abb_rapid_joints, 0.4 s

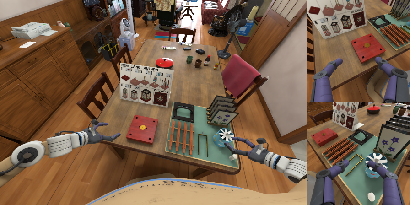R joints -42 30 34 95 -48 11 114, 249 -448 897, 75 33 -57, 34 -93 -10, 46, tips 0 -32 146, 0 30 146. L joints 17 46 -46 108 -30 -26 140, 400 164 930, 51 -53 -68, -72 -69 1, 83, tips 0 50 146, 0 -49 147. Torso joints 642. Base. Head -9 51. Camera 88 -13 1505, 62 -10 -78, -16 -99 0
T_ROB_R: MoveAbsJ [-42.4,29.9,34.4,95.0,-48.4,10.6,113.9], vmax, fine, tool0;
T_ROB_R: g_MoveTo 45.9;
T_ROB_R: Set_thumb [0.0,-32.3,145.8];
T_ROB_R: Set_index [0.0,30.2,146.4];
T_ROB_L: MoveAbsJ [16.8,45.6,-45.8,108.4,-29.7,-26.3,140.0], vmax, fine, tool0;
T_ROB_L: g_MoveTo 83.1;
T_ROB_L: Set_thumb [0.0,50.3,146.2];
T_ROB_L: Set_index [0.0,-49.4,146.9];
Set_torso [641.6];
Set_base [0.0,0.0,0.0];
Set_head [-9.0,51.0];

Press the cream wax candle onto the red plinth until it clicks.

T_ROB_R: MoveAbsJ [-43.2,26.4,32.5,87.3,-41.9,2.0,108.8], vmax, fine, tool0;
T_ROB_R: g_MoveTo 50.7;
T_ROB_R: Set_thumb [0.0,-33.7,145.9];
T_ROB_R: Set_index [0.0,33.3,146.7];
T_ROB_L: MoveAbsJ [16.8,45.6,-45.8,108.4,-29.7,-26.3,139.9], vmax, fine, tool0;
T_ROB_L: g_MoveTo 83.7;
T_ROB_L: Set_thumb [0.0,50.9,146.5];
T_ROB_L: Set_index [0.0,-50.5,146.9];
Set_base [-0.1,0.0,0.0];
Set_head [-9.1,51.1];
